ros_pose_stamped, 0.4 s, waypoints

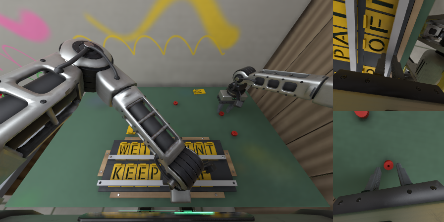R 507 -308 38, 0 0 -100, 0 100 0, 40. L 176 -33 39, 0 1 -100, -100 0 0, 16. Base. Head 0 50. Camera 117 0 492, 65 0 -76, 0 -100 0
right_pose: {position: {x: 0.5073, y: -0.3080, z: 0.0375}, orientation: {x: 0.001, y: 1.000, z: 0.001, w: 0.000}}
right_gripper: {position: 0.0396}
left_pose: {position: {x: 0.1764, y: -0.0333, z: 0.0386}, orientation: {x: -0.707, y: 0.707, z: 0.005, w: 0.005}}
left_gripper: {position: 0.0156}
base: {forward: 0.0000, left: 0.0000, turn_left: 0.000}
head: {pan: -0.001, tilt: 0.868}

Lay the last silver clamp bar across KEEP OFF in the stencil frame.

right_pose: {position: {x: 0.5062, y: -0.3079, z: 0.0203}, orientation: {x: 0.001, y: 1.000, z: 0.001, w: 0.001}}
left_pose: {position: {x: 0.1763, y: -0.0332, z: 0.0243}, orientation: {x: -0.706, y: 0.708, z: 0.007, w: 0.008}}
left_gripper: {position: 0.0000}
base: {forward: 0.0001, left: 0.0000, turn_left: 0.000}
